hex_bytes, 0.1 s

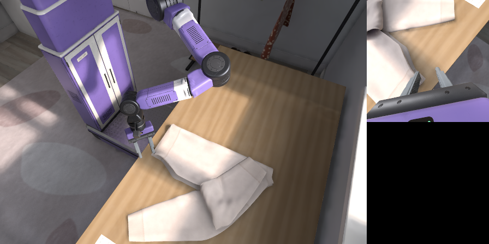R -164 931 487, 13 95 -29, -91 0 -40, 48. Camera 1016, 0 82 57, 100 0 0

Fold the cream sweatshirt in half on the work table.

8DA7397D28138317DE8B8
